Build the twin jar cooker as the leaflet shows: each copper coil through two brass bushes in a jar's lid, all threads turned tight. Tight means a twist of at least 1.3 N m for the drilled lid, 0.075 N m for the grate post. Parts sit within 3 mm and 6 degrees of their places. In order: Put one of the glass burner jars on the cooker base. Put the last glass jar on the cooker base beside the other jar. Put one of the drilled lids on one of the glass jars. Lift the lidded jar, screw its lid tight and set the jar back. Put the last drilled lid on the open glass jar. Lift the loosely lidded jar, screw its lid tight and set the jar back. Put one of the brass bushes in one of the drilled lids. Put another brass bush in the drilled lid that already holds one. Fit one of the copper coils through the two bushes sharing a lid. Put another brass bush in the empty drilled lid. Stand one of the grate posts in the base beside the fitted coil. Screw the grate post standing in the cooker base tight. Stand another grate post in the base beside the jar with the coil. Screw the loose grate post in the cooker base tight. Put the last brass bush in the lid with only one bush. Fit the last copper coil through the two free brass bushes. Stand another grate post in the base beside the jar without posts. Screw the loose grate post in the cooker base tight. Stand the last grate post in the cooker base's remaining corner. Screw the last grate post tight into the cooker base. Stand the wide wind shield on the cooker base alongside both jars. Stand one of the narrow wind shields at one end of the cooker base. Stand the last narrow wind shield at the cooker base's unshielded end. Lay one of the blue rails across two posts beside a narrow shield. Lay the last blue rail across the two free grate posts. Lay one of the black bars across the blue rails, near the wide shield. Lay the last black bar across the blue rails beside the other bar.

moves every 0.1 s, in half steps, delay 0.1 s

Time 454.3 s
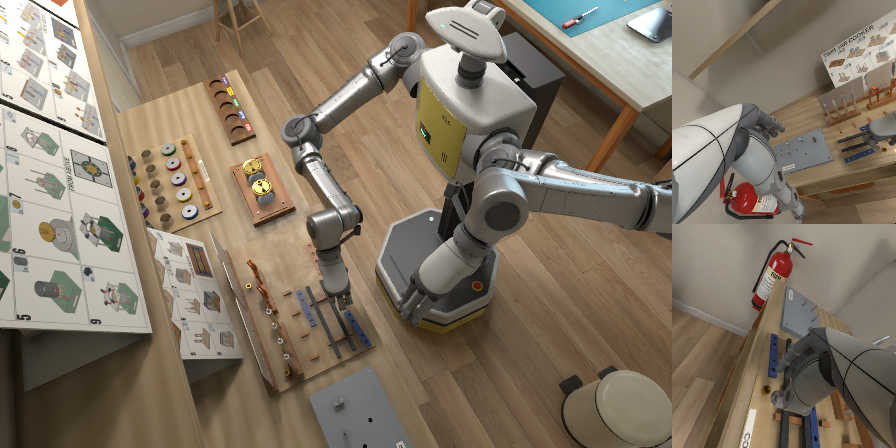C558 R478785366500600500517500401028t515529634i526573636m506573635r489543571e453741477 L524694330500600501578500562104t509510633i525388635m506387636r489387631e633660346

R506526508500502500500
R506534508
R502534504
R503534503
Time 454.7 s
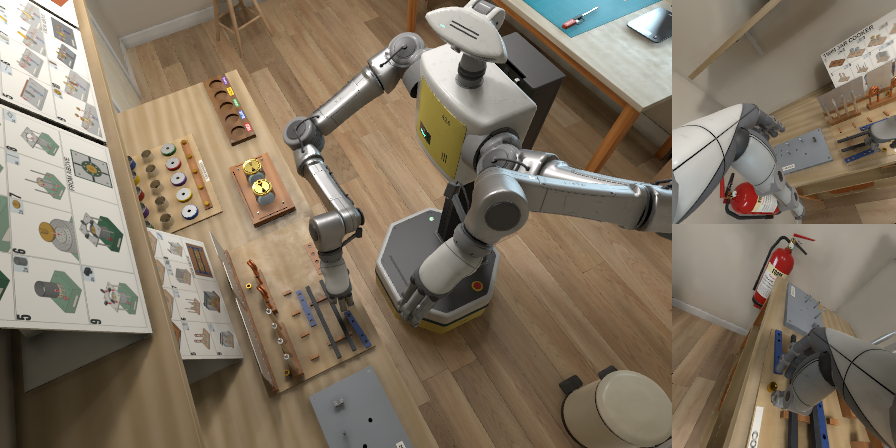C558 R479791367500600500516500401028t515529634i526573636m506573635r489543571e454744478 L524694330500600500578500562104t509510633i525388635m506387636r489387631e633660346

R502530501
R502518501
hold
hold
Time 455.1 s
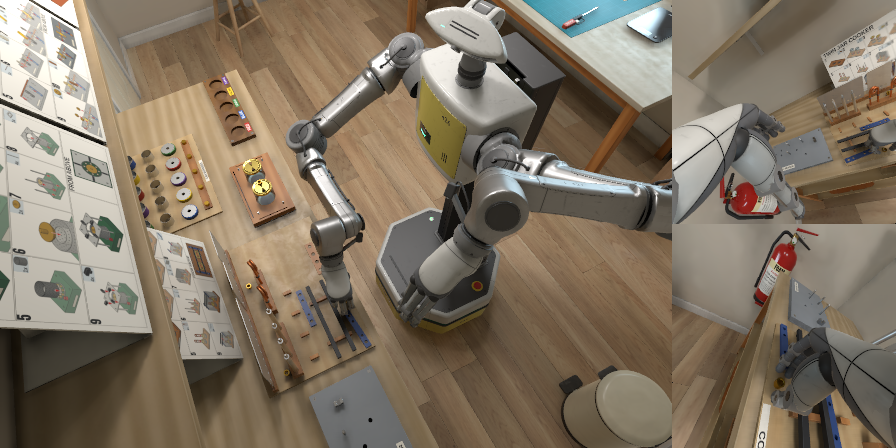C558 R479796367500600500516500401028t515529634i526573636m506573635r489543571e455747478 L525694330500600501578500562104t509510633i525388635m506387636r489387631e633660346

hold
Rt501504500i500496500m500497500
Rt501505500i500494500m500495500
Rt501505500i500494500
Rt501504500i500494500m500495500
Rt501504500i500494500m500495500
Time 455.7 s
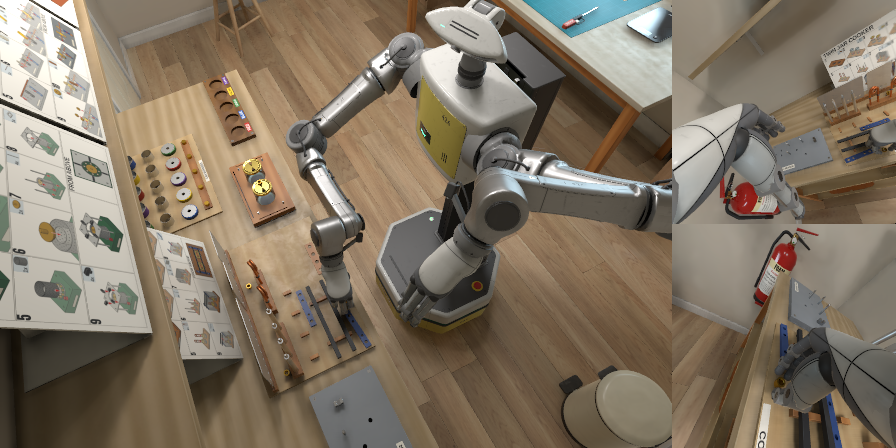C558 R479796367500600500516500401017t516534634i526566636m506568635r489543571e455747478 L524694330500600501578500562104t509510633i525388635m506387636r489387631e633660346

Rt501504500i500494499m500495500
Rt501504500i500493499m500495500
Rt500499500i500499500m500495500
Rm500495500
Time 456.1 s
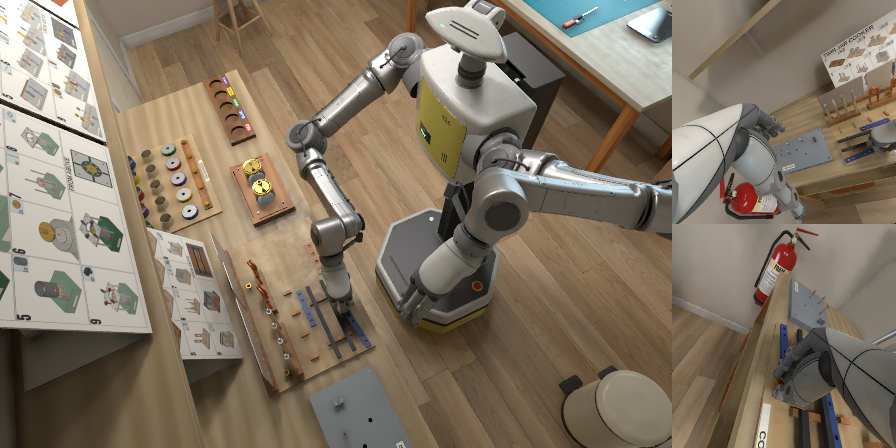C558 R479796367500600500516500401009t516536635i527560636m506562636r489543571e455747478 L524694330500600501578500562104t509510633i525388635m506387636r489387631e633660346

Rt501506498i499497499m500500499
Rt501512497i499495498m500500498r500500497
Rt501511497
Rt501509498m500497499r500500497
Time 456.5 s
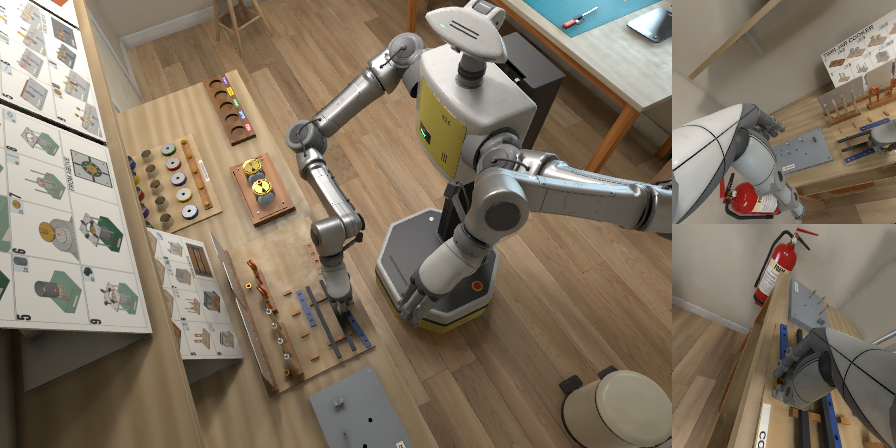C558 R479796367500600500516500401008t516537634i526561636m506561635r489543570e455747478 L524694330500600501578500562104t509510633i525388635m506387636r489387631e633660346

Rt500507498i498494498r500500497
Rt500507498r500500497
Rt500507498r500500497
hold
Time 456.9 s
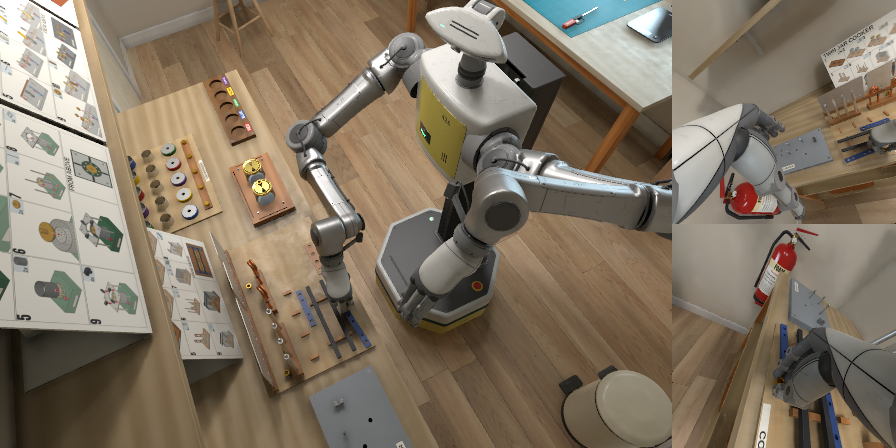C558 R479796367500600500516500401007t516538634i526561636m506561635r489543565e455747478 L524694330500600501578500562104t509510633i525388635m506387636r489387631e633660346

R500488503t500508498m500498499r500501497
R500472503
R498456509
R494446516500502500500t500508498r500501499
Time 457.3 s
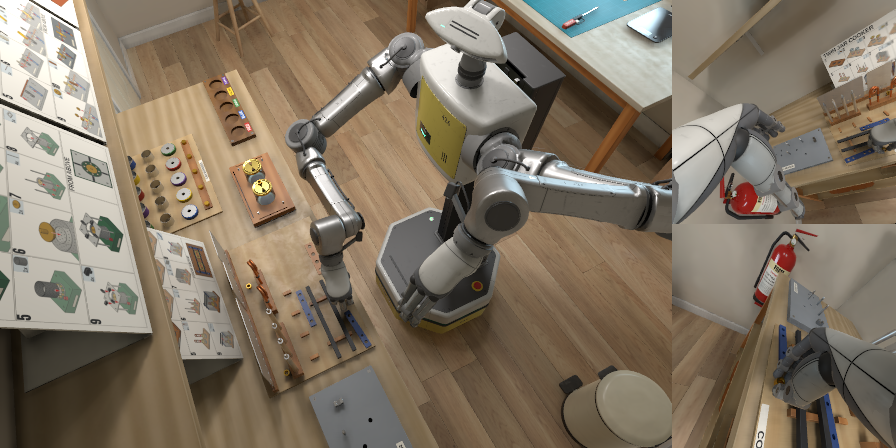C558 R479793367500600500516500401007t516538634i526561636m506561635r489544562e454745478 L524694330500600501578500562104t509510633i525388635m506387636r489387631e633660346

R479442534500504500500e474468528
R461440558500508500500e464464551
R448440576500512500500t500509497i498493498r500501499
R442444587500514500500t501510497m500497499
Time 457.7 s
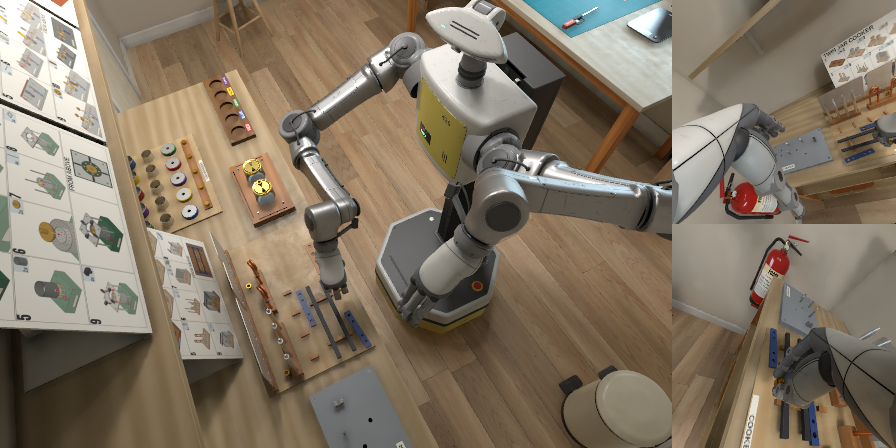C558 R473781375500600500512500401007t516538634i526561636m506561635r489545561e447739488 L525694329500600501578500562104t509510633i525388635m506387636r489387631e633660346

R438456591501514498500t501511496i498492497
R435470594501516498500t500511497
R434482596501516498500t500511497m500496498
R434492599503516500500t500511497
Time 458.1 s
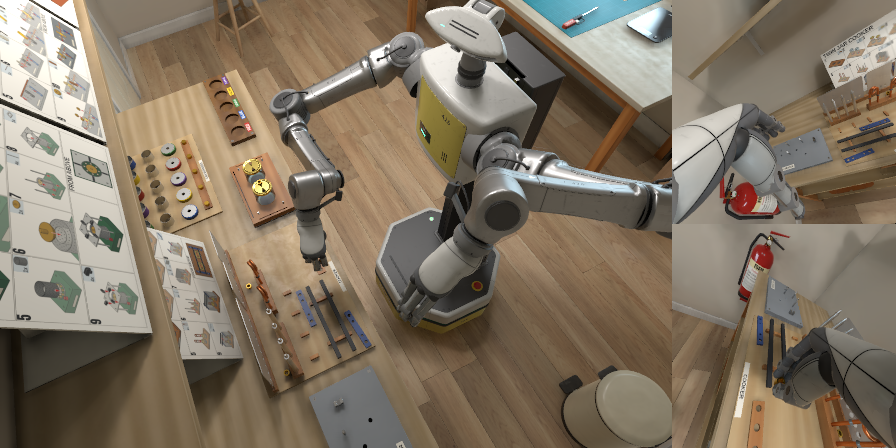C558 R461773394500600499501499400007t516538634i526561636m506561635r489546561e442736508 L524694330500600501578500562104t509510633i525388635m506387636r489387631e633660347

R433498600503516500500t500511496m500497498
R433500600501516498500t500511496
R431500599501516498500t500511496
R432500597500514500500t500511497m500497499
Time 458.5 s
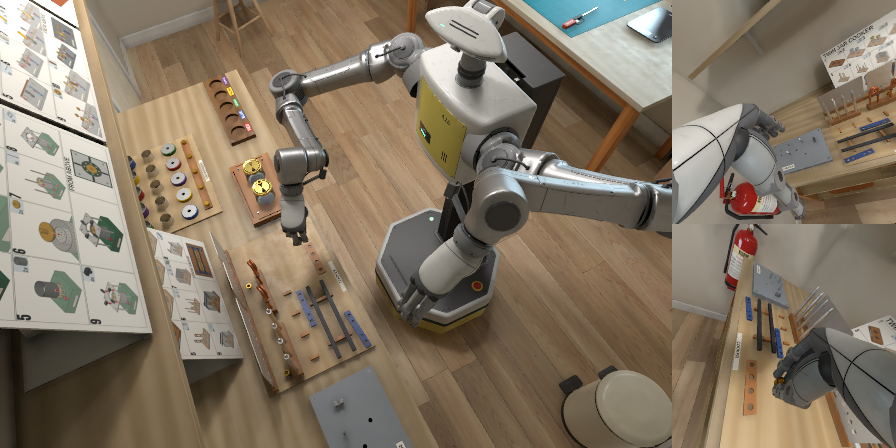C558 R447773414501600500489500401007t517538634i526561636m507560634r489546561e442735529 L524694330500600501578500562104t509510633i525388635m506387636r489387631e633660347

R432500597502514501500t500511497e510476593
R433500600503516500500t500507498i499494498m500499500
R434498599501516498500t500507498
R434498599500516500500t500508498
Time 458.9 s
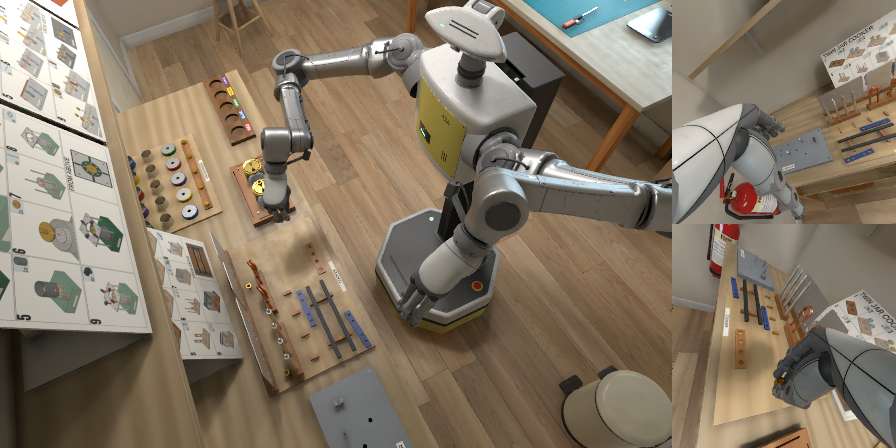C558 R433773433501600500479500402007t516538634i526561636m507561635r489546561e445730548 L524694330500600501578500562104t509510633i525388635m506387636r489387631e633660347

R435498594500516500500t500508498
R438500591500514500500t500508498
R447498578500512500500t500508498
R461498558502510501500t500508497m500498499
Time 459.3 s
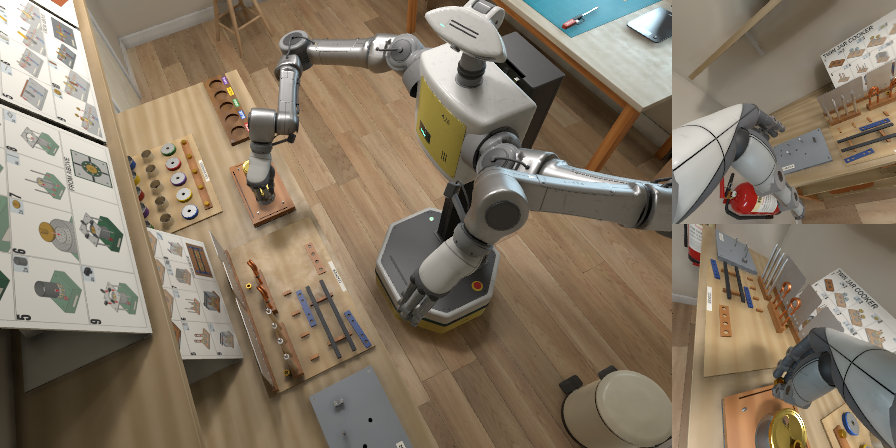C558 R421773450501600499470500405007t516538634i526561636m507561635r489546561e449727560 L524694330500600501578500562104t509510633i525388635m506387636r489387631e633660346

R479498534t500508497
R491498516t500508497
R499498504t499508498
Rt499508498
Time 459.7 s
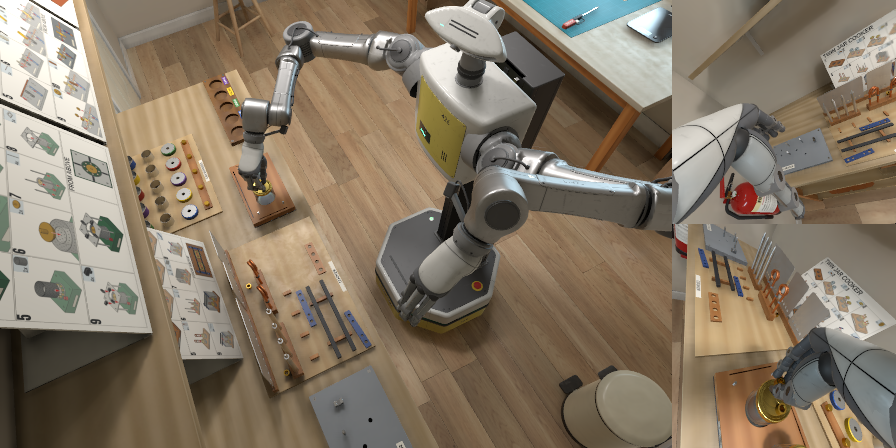C558 R415773458501600500465500406007t516538634i526561636m507561635r489546561e452724566 L524694330500600500578500562104t509510633i525388635m506387636r489387631e633660346

Rt499508498
Rt499508498
Rt499508498
R503500500t499508498
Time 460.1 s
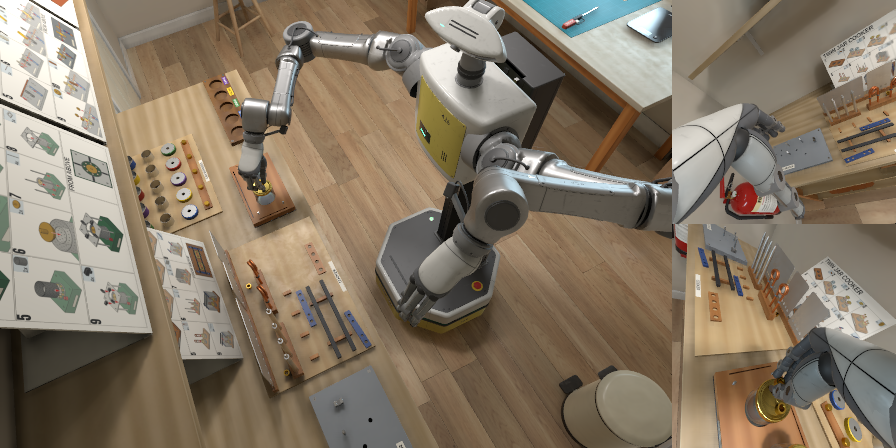C558 R415773458500600500465500406007t516538634i526561636m507561635r489546561e452724566 L524694330500600500578500562104t509510633i525388635m506387636r489387631e633660346

Rt499508498
R503498500t499508498
Rt499508497
Rt499508497
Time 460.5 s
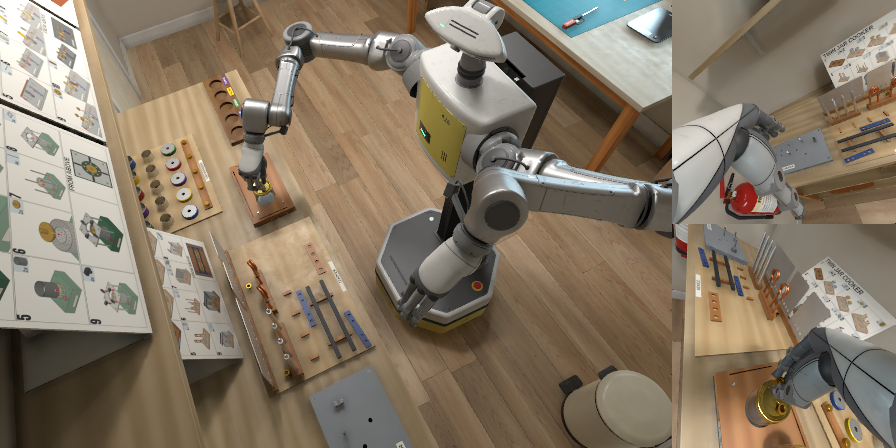C558 R415773458500600500465500406007t516538634i526561636m507561635r489546561e452725566 L524694330500600500578500562104t509510633i525388635m506387636r489387631e633660346

R502500501500502500500t499508498m500499500
R500506503t499508498
R499512504500502500500t499508498
R497516503t499508498m500498499
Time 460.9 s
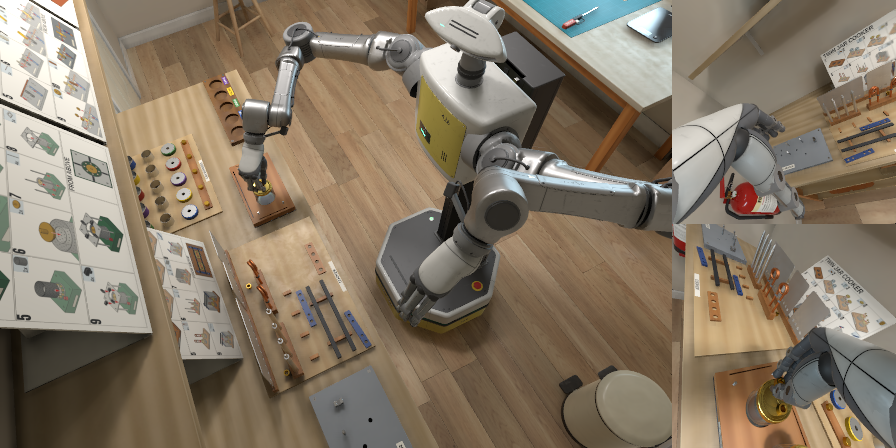C558 R415774458501600500464500407007t516538634i526561636m507561635r489546561e452725566 L524694330500600500578500562104t509510633i525388635m506387636r489387631e633660346

R500518503t499508498
R502514501t499508498
R502508501t499508497
Rt499508497
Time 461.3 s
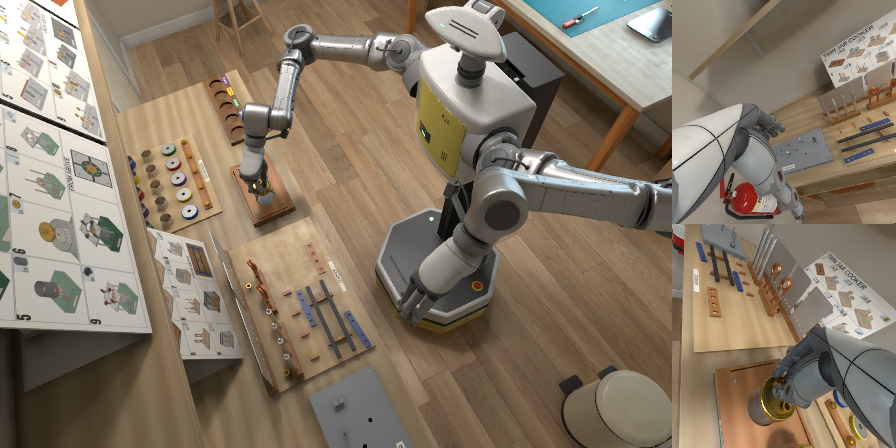C558 R415777458501600500464500407007t516538634i526561636m507561635r489546561e452727565 L524694330500600500578500562104t509510633i525388635m506387636r489387631e633660346

R502500501t499508497
Rt499508498
R503498500t499507498
R504498501t499508498
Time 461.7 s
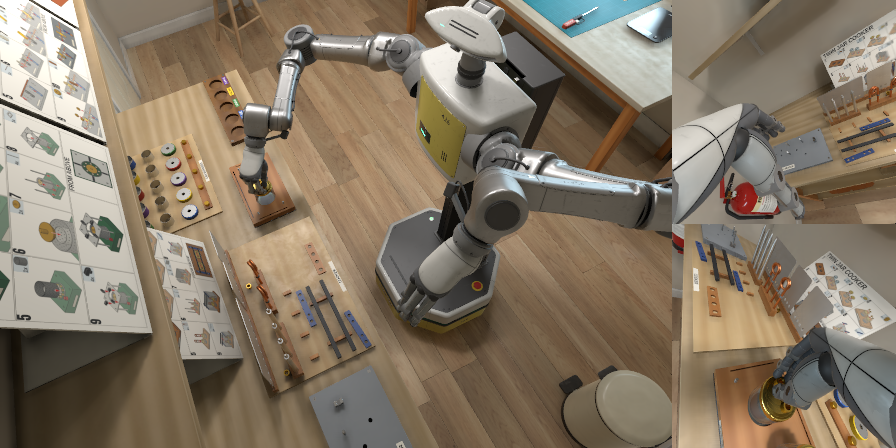C558 R415778458501600500464500407007t516538634i526561636m507561635r489546561e452727565 L524694330500600500578500562104t509510633i525388635m506387636r489387631e633660346

R503500503t499508498
R502500504t499508498
R499498504t499508498
R499498502t499508498
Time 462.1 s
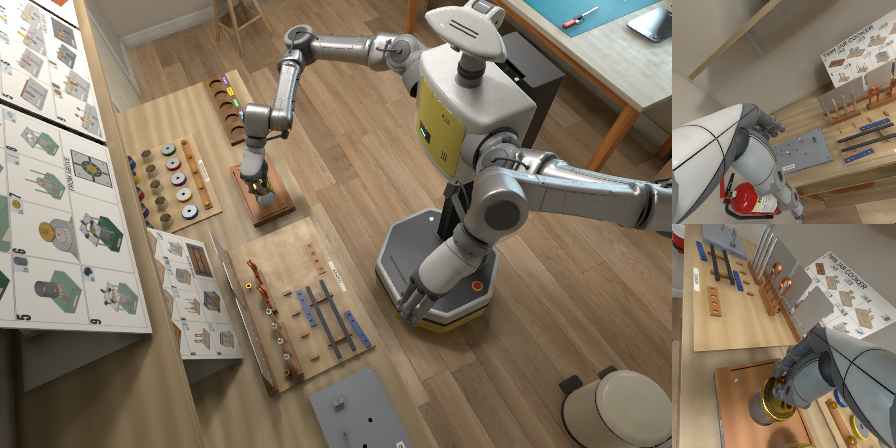C558 R415778459501600500464500407007t516538634i526561636m507561635r489546561e452727566 L524694330500600500578500562104t509510633i525388635m506387636r489387631e633660346

R500498497t499508497
Rt499508497
R504498501t499508497
Rt499508498
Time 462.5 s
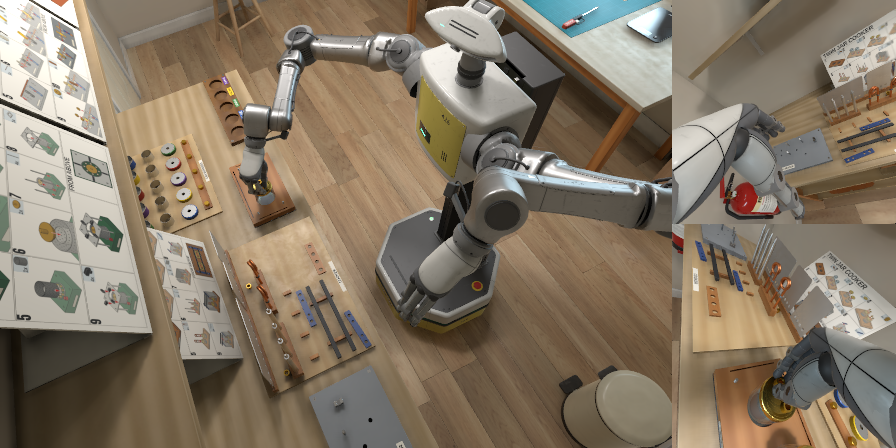C558 R414778458501600500464500407007t516538634i526561636m507561635r489546561e452727565 L524694330500600500578500562104t509510633i525388635m506387636r489387631e633660346

R503500505t499508498
Rt499508498
R499500502t499508498
Rt499507498
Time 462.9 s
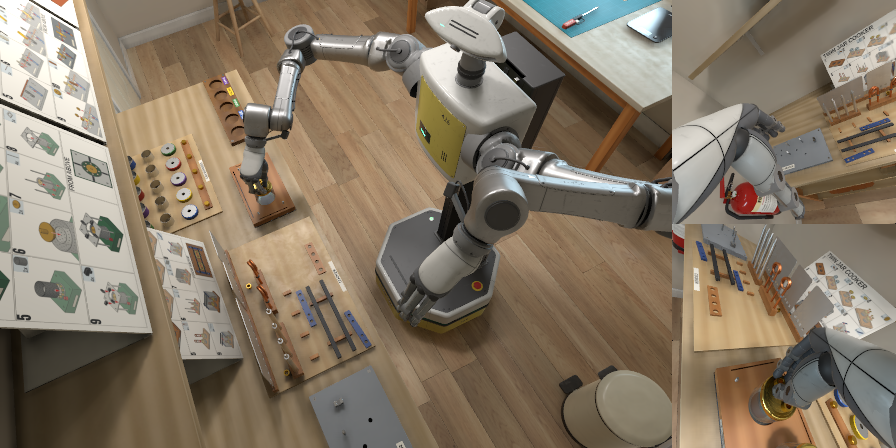C558 R415778459501600500464500407007t516538634i526561636m507561635r489546561e452728566 L524694330500600500578500562104t509510633i525388635m506387636r489387631e633660346

Rt499508498
R503502500t499508498
R503504500t499508498
Rt499508497
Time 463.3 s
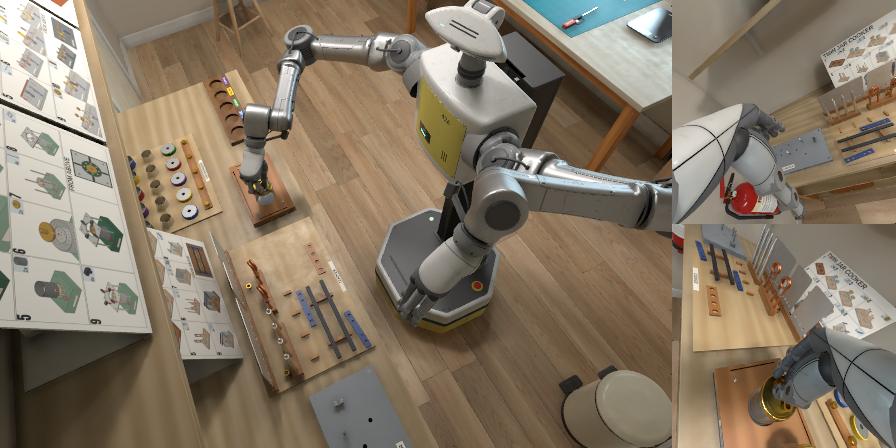C558 R414778458500600500464500407007t516537634i526561636m507561635r489546561e452728565 L524694330500600500578500562104t509510633i525388635m506387636r489387631e633660346

Rt499509497
Rt499511497i499494498m500498499
Rt499512497m500497499
Rt499509497i499495498m500498499
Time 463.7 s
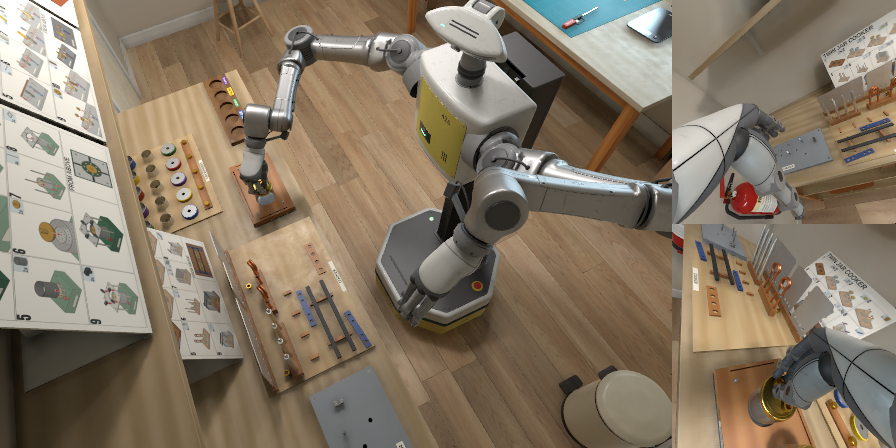C558 R414778458500600500464500407007t516538634i526561636m507561635r489546561e452728565 L524694330500600500578500562104t509510633i525388635m506387636r489387631e633660346

Rt500503499i499498500m500499500
Rt500499500i499500500m500501500
Rt500499500i500501500
Rm500502500
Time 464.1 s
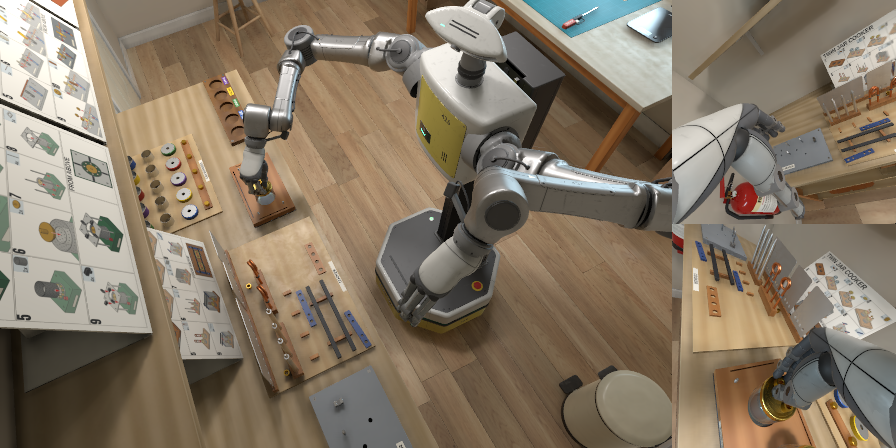C558 R415778458500600500464500407009t516536635i526561636m507561635r489546561e452728565 L525694330500600500578500562104t509510633i525388635m506387636r489387631e633660346

Rt500500499i500502500
Rt500498499i500505500m500503500
Rt499494499i501512500m500507500r500499503
Rt499493500i500513500m500507500r500499506
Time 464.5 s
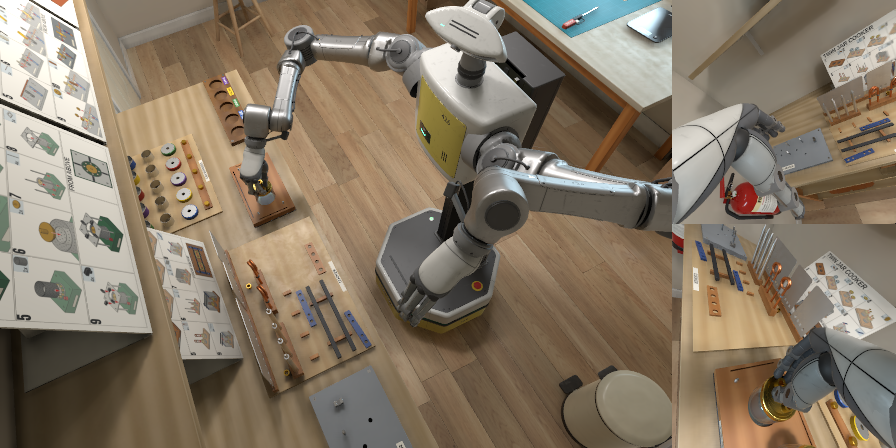C558 R415778458500600500464500407016t516533634i526564634m507566635r489546561e452728565 L524694330500600500578500562104t509510633i525388635m506387636r489387631e633660346

Rt499497500i500512500m500505500r500499506
Rt500501501i499503501r500499506
Ri500498501m500503501r500499505
R502498501t500504499i500500501m500501500r500499503
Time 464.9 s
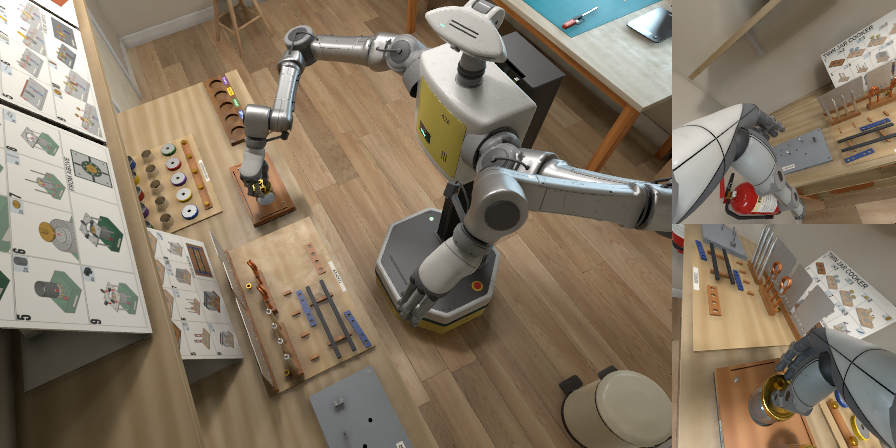C558 R415779458501600500464500407026t515529634i525575635m507569634r489544569e452728565 L524694330500600500578500562104t509510633i525388635m506387636r489387631e633660346

R502490501t501509498i500498499m500498500r500500499
R500478503t501509498i500497499m500497499r500500497
R497458503t499497501i500497500m500502501r500500501
R497446503m500503501
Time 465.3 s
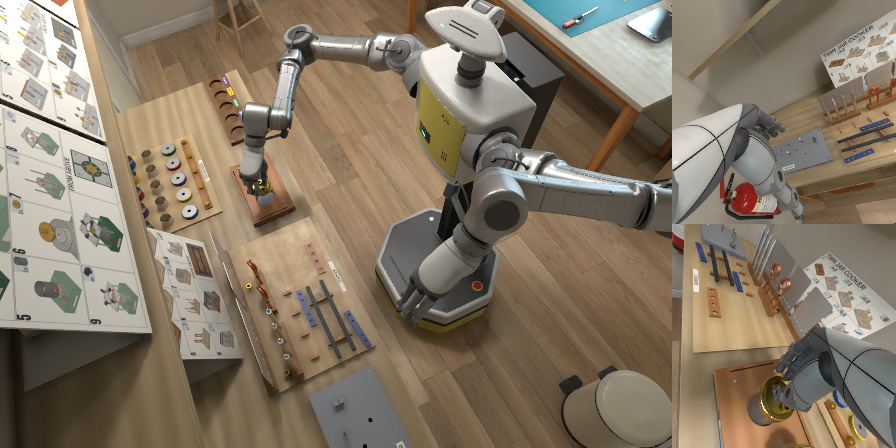C558 R414775458500600500464500407017t516537633i526571635m507568634r489544569e452726566 L524694330500600500578500562104t509510633i525388635m506387636r489387631e633660346

R497448503
R497460503
R497476503
hold
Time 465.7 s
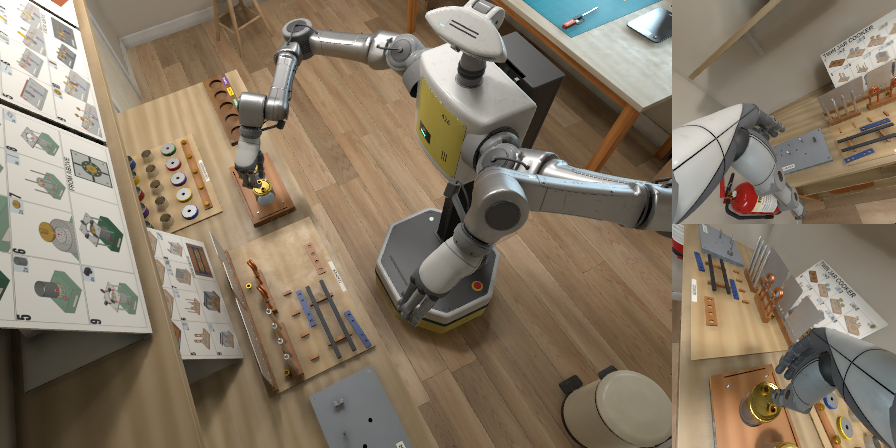C558 R413766459501600500464500407023t515531634i526570635m507570635r489544571e451721566 L524694330500600500578500562104t509510633i525388635m506387636r489387631e633660346

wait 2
Rt500499500i500502500
Rt498490502i499513503m499491494
Rt497480502i497523502m499478474
Rt495468500i493533499m500477456
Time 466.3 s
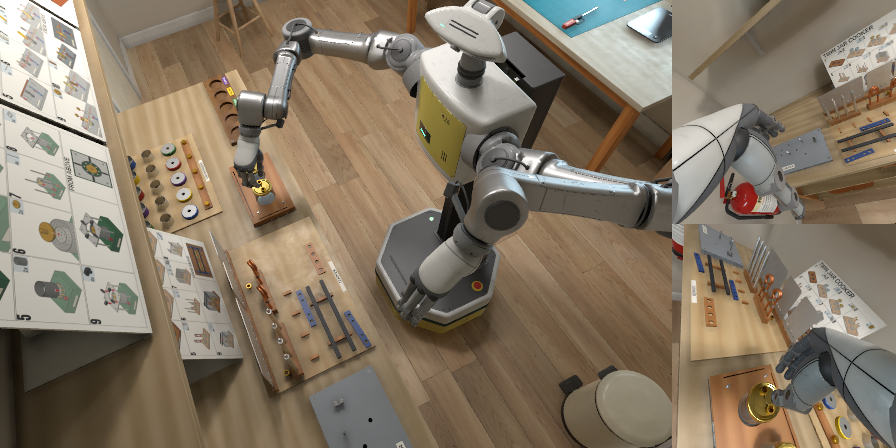C558 R413766459501600500464500407027t515528635i525575637m506568634r489544571e451721566 L524694330500600500578500562104t509510633i525388635m506387636r489387631e633660346

Rt495470497i494525497m501489461
Ri494513497m501500476
Rt499491498i497507498m500501489
Rm500500495
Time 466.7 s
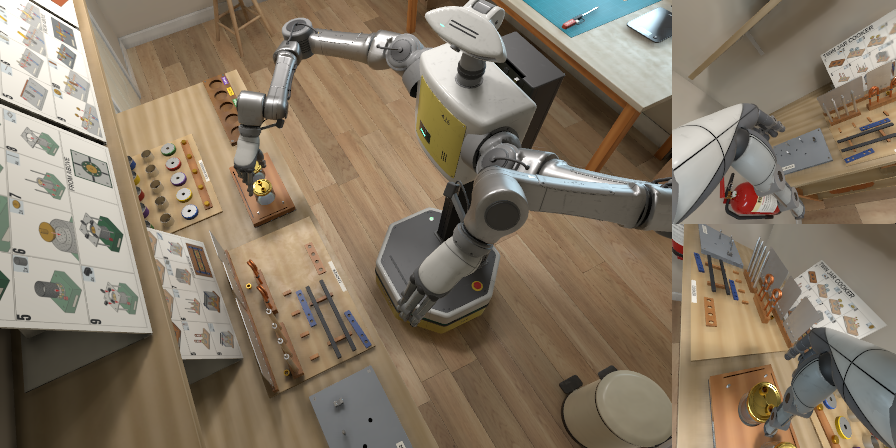C558 R413766459501600500464500407070t509492634i517609635m506547584r489544571e451721566 L524694330500600500578500562104t509510633i525388635m506387636r489387631e633660346

hold
R504490493499496502500t501503501i500492501
R504476477500490503500t501506500i500488501
R504458456502482504500t502509501i500488501e475480458
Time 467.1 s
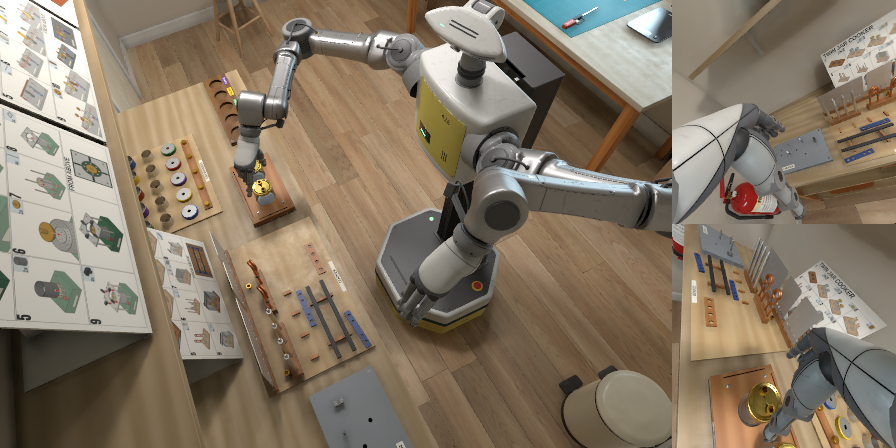C558 R413765458500600500466500406069t509492633i516606635m506547581r489544571e450720564 L524694330500600500578500562104t509510633i525388635m506387636r489387631e633660346

R503442434502476504500t502510500i500491500e465470436
R502440420500470506500t502510500i500490500
R506452410501464508500t502510500i500490500
R506468407501462508500t502510500i500496500
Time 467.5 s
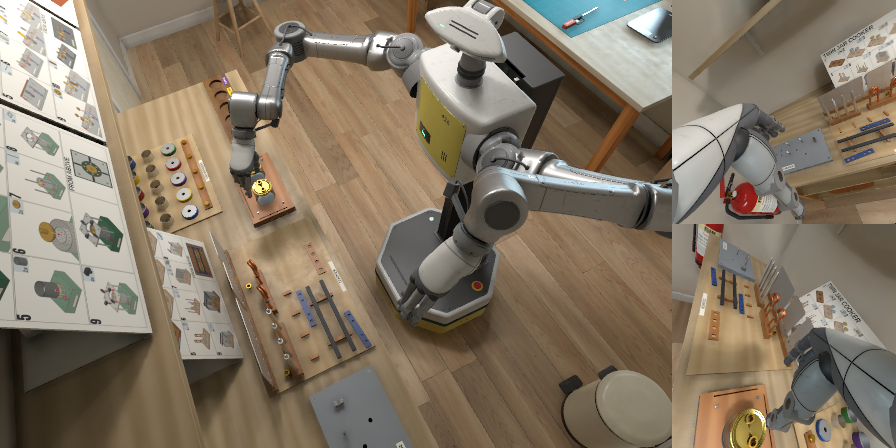C558 R414756446497600501481500402051t511503634i517594636m506547581r489544571e445716554 L524694330500600500578500562104t509510633i525388635m506387636r489387631e633661346

R504484406499462507500t501504500i500496500
R503494408499462507500t501504500
R504498409498462509500t501503500
R506498407498462509500
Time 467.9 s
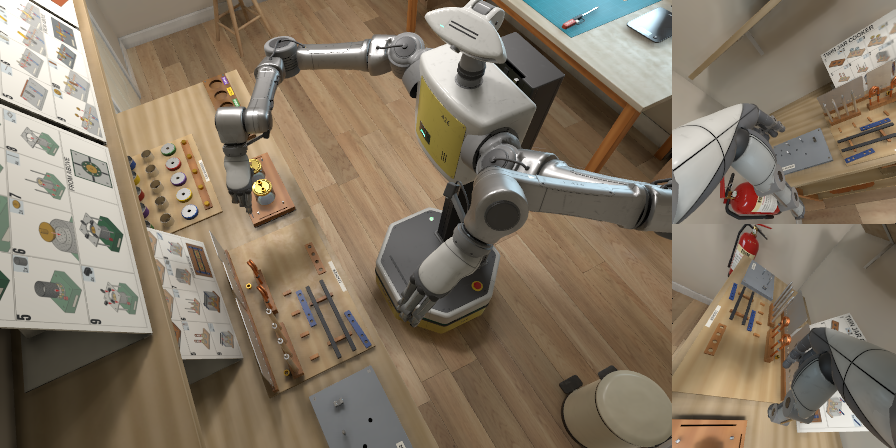C558 R414752426492600500508500400039t512512634i517587636m506547581r489544571e439716534 L524694330500600500578500562104t509510633i525388635m506387636r489387631e633660346

R506498407498462509500t500501500i500497500m500500499
R504500409495462509500t500505500i500492499m500500497r500500498
R504506409495462509500t500501500i500501500m501500500r500499500
R503516410496464507500m500500501r500500501
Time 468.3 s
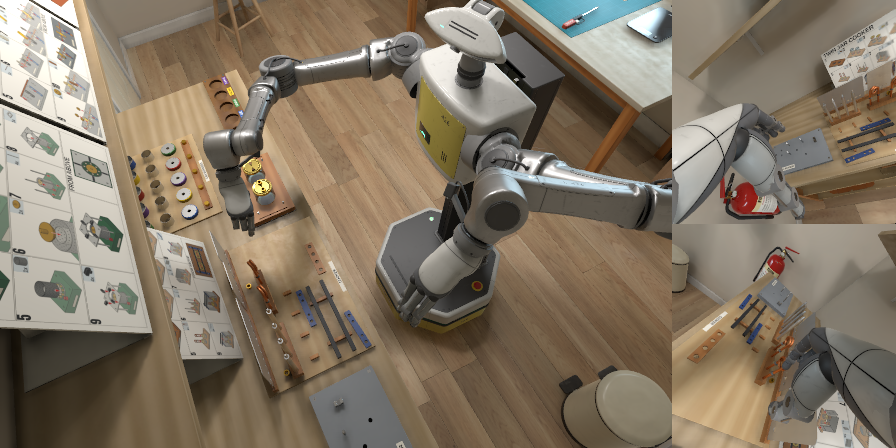C558 R414753404487599495538500408032t513516634i517582635m506547579r489544570e438716507 L524694330500600500578500562104t509510633i525388635m506387636r489387631e633660346

R503526413496466507500r500500501
R504530427495470506500
R503524447495478506500
R501516472498486506500
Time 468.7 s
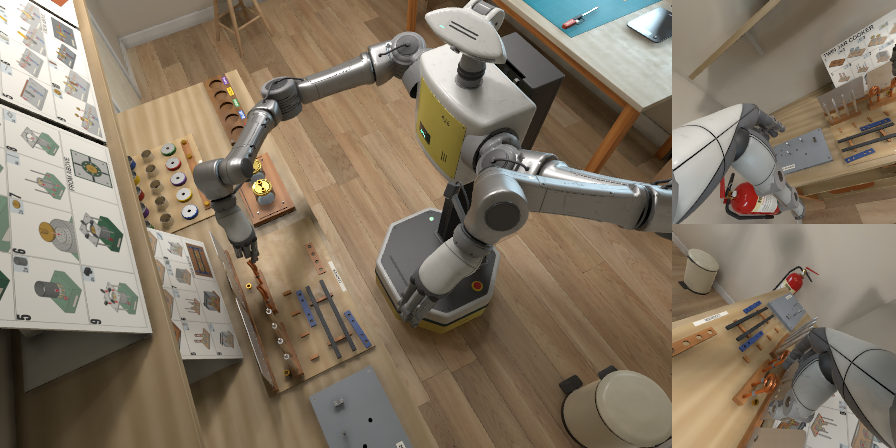C558 R415757388485598490557500418036t513515634i517587636m506547580r489544571e442718491 L524694329500600500578500562104t509510633i525388635m506387636r489387631e633660346

R502506491
Re502494491
hold
hold
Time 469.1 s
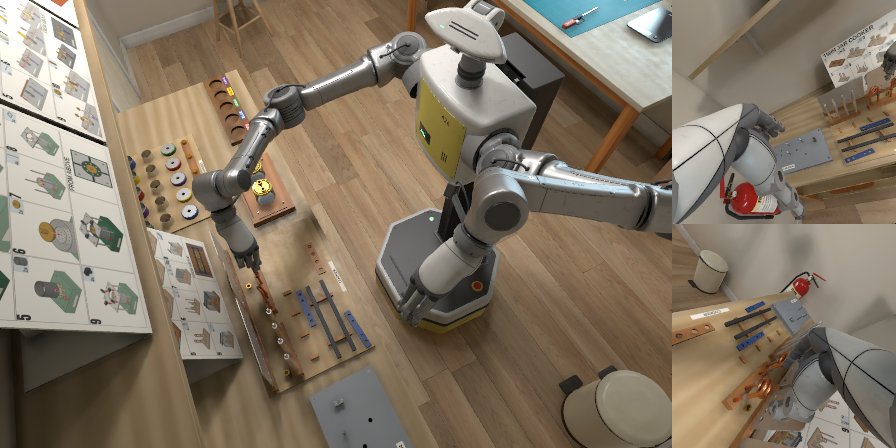C558 R415760384484598488562501422036t513515634i517587636m506547580r489544571e443717486 L524694330500600500578500562104t509510633i525388635m506387636r489387631e633660347

hold
R502512501
R504526501498502499500
R505536504
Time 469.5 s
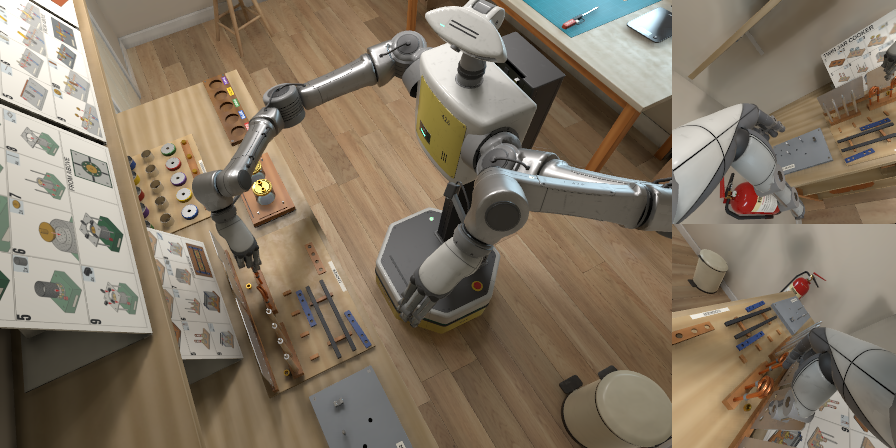C558 R415760384484598488562501422036t513515634i517587636m506547580r489544571e443718486 L525694330500600501578500562104t509510633i525388635m506387636r489387631e633660347

R503536505
R502534504
R502530501
R503518503
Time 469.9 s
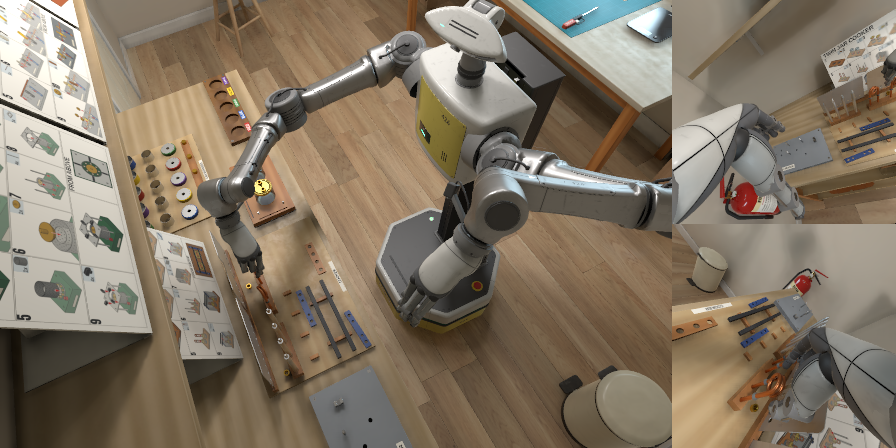C558 R415768384484598487561500421036t513515634i517587636m506547580r489544571e444722486 L524694330500600501578500562104t509510633i525388635m506387636r489387631e633660347

hold
hold
hold
hold
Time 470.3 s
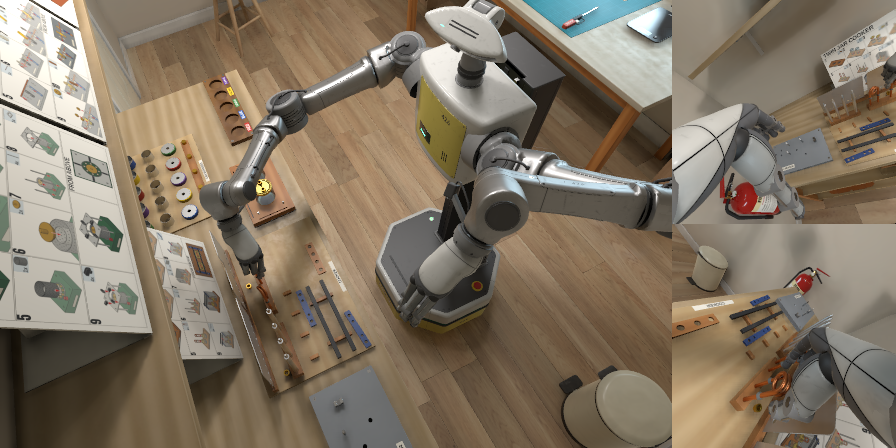C558 R415771384484598487561500421036t513515634i517587636m506547580r489544571e444724486 L524694330500600500578500562104t509510633i525388635m506387636r489387631e633660347

R500498503
R499498504
R500496506
hold
hold
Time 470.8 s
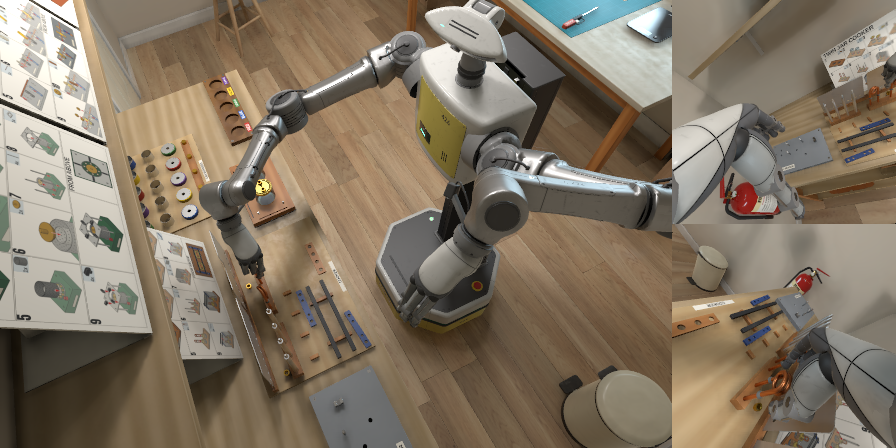C558 R415770384484598487561500421036t513515634i517587636m506547580r489544571e444724487 L524694330500600501578500562104t509510633i525388635m506387636r489387631e633660347

hold
Rt501504500i500497500
Rt501505500i500495500
Ri500495500
Rt501503500i500495500
Ri499495500
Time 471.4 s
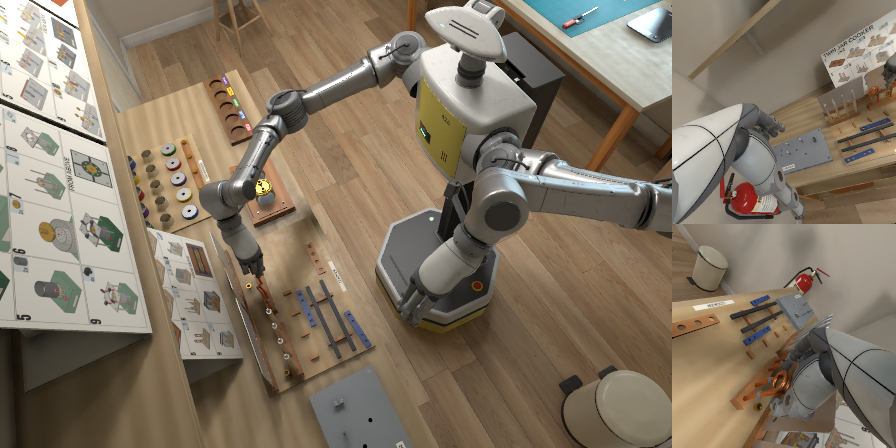C558 R415771384484598487561500421029t514520634i517582636m506547580r489544571e444724487 L524694330500600501578500562104t509510633i525388635m506387636r489387631e633660347

Rt500502500i499495500
Rt501503500i500494500
Rt500504500i500494500
Ri500494500
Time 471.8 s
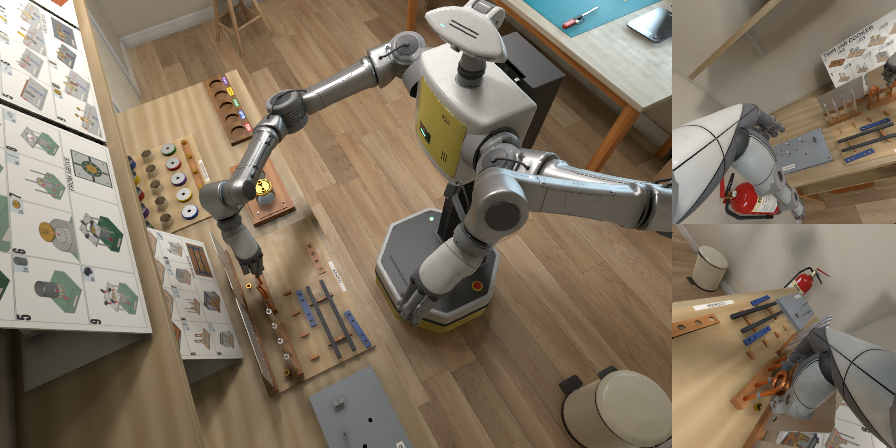C558 R415770384484598487561500421024t514522634i516577636m506547580r489544571e444724487 L524694330500600501578500562104t509510633i525388635m506387636r489387631e633660347

Rt500502500i500496499
Rt500507499i501491498m500500498r500500498
Rt501513497i502487496m500500496r500500497
Rt501515497i502486496r500500497
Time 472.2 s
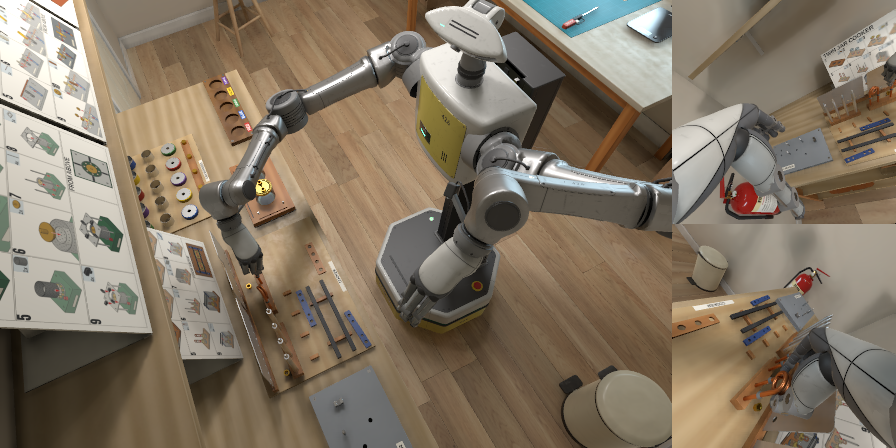C558 R415770384484598487561500421021t514523634i516574636m507547579r489544570e444724487 L524694330500600501578500562104t509510633i525388635m506387636r489387631e633660347

Rt501516497i502485496m500500497r500500497
Rt501515497m500500497r500500497
Rt501515497m500500497r500500497
Rt501513497i501488497m500500497r500500497
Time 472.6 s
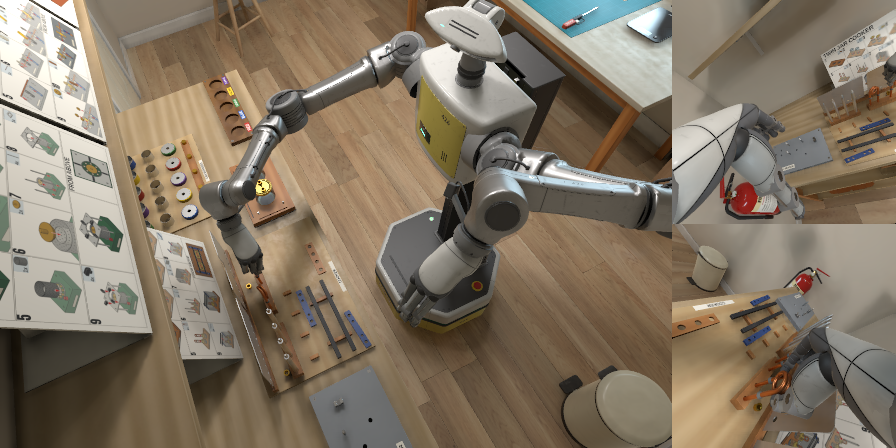C558 R415771384484598487561500421020t514524634i517573635m507547574r489544566e444724487 L524694330500600501578500562104t509510633i525388635m506387636r489387631e633660347

R500492503t500507499i500494499m500500497r500501497
R500480503t500507499m500500497
R503468503t500507499i501493499m500501498r500501499
R503464503t500507499r500501499
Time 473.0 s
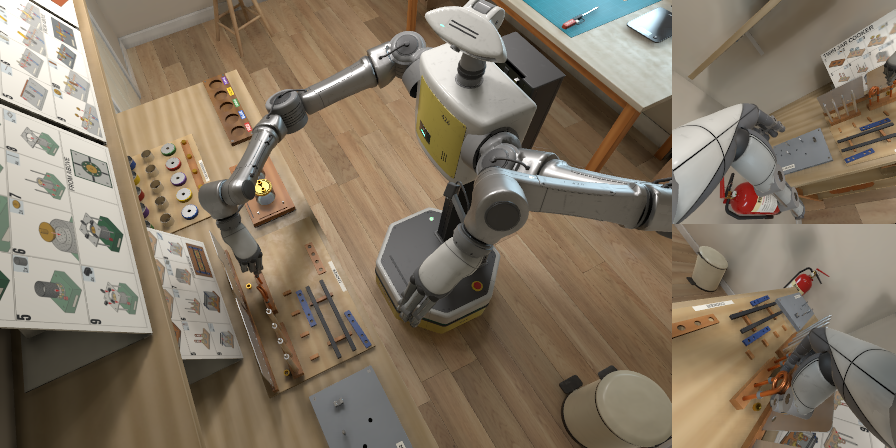C558 R415769384484598487561500421021t514523634i516574635m507547571r489544563e444723486 L524694330500600501578500562104t509510633i525388635m506387636r489387631e633660347

R502464504
R502464504t500508499i501492498e498476496
R503462503t500509499i501490498e498472496
R502462501t500511498i501489497m500501499r499501499
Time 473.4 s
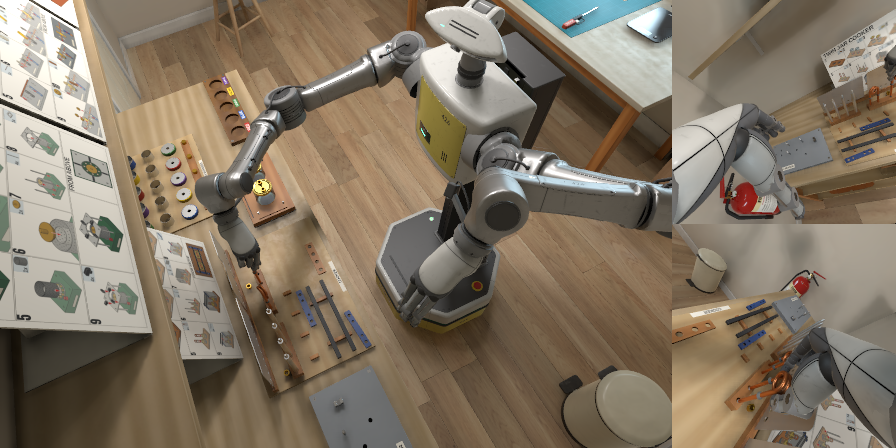C558 R415761384484598487561500421021t514523634i516574636m507548570r489545562e443718487 L524694330500600500578500562104t509510633i525388635m506387636r489387631e633660347

R500470503t501513497i502488497
R502482504t501514497i502487497r500501499
Rt501515497i502485497m500500499
Rt501514497i502485496
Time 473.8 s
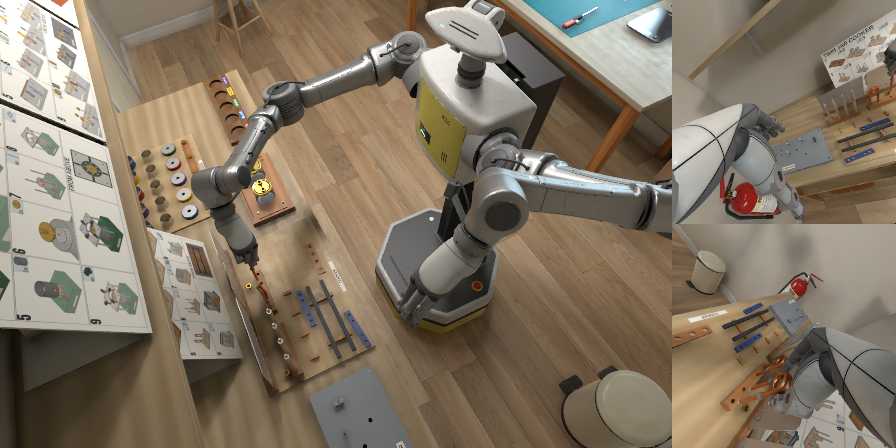C558 R415757384484598487561500421020t514525634i517573635m507549569r489547561e443716487 L525694330500600501578500562104t509510633i525388635m506387636r489387631e633660347

Rt500512498i501488497
R502492513t500512498
R502478531500498500500t501512498
R499462557t501513497
